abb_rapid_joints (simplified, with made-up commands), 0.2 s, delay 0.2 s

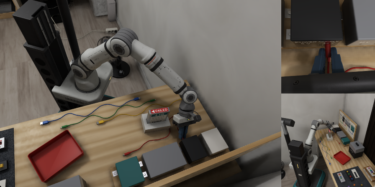R joints 10 35 85 136 -49 66, 691 -236 52, 18 -57 -80, -79 -57 23, 11. Torso joints 274. Base. Camera 499 -635 940, -7 55 -84, 96 26 9
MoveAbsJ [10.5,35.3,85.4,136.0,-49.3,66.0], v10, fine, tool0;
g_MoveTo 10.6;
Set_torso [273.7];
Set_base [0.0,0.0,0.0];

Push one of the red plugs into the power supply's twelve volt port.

MoveAbsJ [10.4,35.4,85.4,136.0,-49.3,66.1], v10, fine, tool0;
g_MoveTo 22.6;
Set_base [-0.1,0.0,0.0];
